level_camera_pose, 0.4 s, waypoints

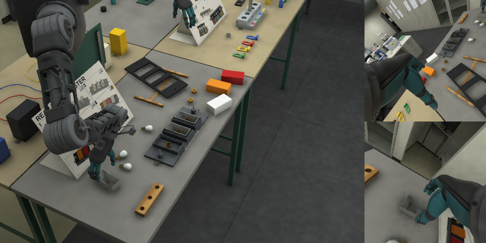R -298 1202 1059, -1 100 0, -58 0 -82, 75, tips 15 2 125, 24 92 125, 6 92 126, -10 40 66. L -8 983 1803, 0 100 0, -57 0 82, 96, tips 15 12 123, 21 -106 124, 4 -106 125, -13 -107 122. Base. Camera 1280, 0 67 74, 100 0 0
R426800515499600500442500418075t500500500i500500500m500500500r500500500 L498746701500600500443500582096t500500500i500500500m500500500r500500500 B500500500

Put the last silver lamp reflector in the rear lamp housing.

R425809515499600500442500418066t500504500i500494500m500495500
